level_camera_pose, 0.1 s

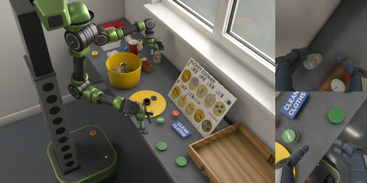R 48 1287 1092, 34 93 -12, -34 1 -94, 66, tips 0 -42 146, 12 41 147, -12 41 147. L 142 1233 1734, 46 88 10, -44 32 -84, 73, tips 0 46 145, 12 -45 147, -12 -45 147. Base. Camera 2152, 0 68 73, 100 1 0
R512822523534593488466501406066t500500500i500500500m500500500 L536808684546588510456532416073t500500500i500500500m500500500 B500500500

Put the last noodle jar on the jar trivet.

L534808690538592510484518403074
